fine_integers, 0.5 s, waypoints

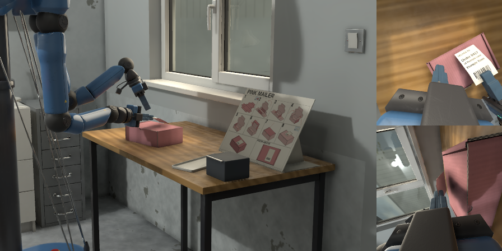R 526 90 884, 90 40 -17, -16 -6 -99, 0. L 552 224 908, 43 -10 -90, -24 -97 0, 0. Base. Camera -134 -2336 1312, 32 93 -18, 94 -33 0
52576,8981,88361,-15207,9894,-8274,27,55171,22419,90807,29906,-3607,6902,0,0,0,0

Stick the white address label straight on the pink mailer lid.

51916,8721,85072,-15212,9900,-8256,34,60027,13543,89589,29562,-6319,5450,0,3,-4,-2
